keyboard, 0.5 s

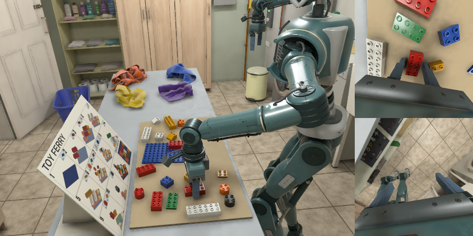R 404 395 1536, 0 100 0, 52 0 85, 110. L 20 616 685, 0 100 2, -14 -2 99, 45. Base. Camera 644, -3 47 88, 100 5 0

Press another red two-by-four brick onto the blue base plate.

L> x22
